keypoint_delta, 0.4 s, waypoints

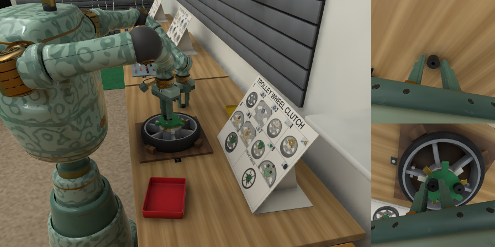R -79 558 1004, 0 100 1, -68 -1 73, 22. L -20 671 1308, 0 100 -1, 82 0 58, 32. Base. Camera 679, -1 51 86, 100 1 0

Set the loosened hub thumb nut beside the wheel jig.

R489488465475500510524500488 L499467498507500489495500512 B500500500
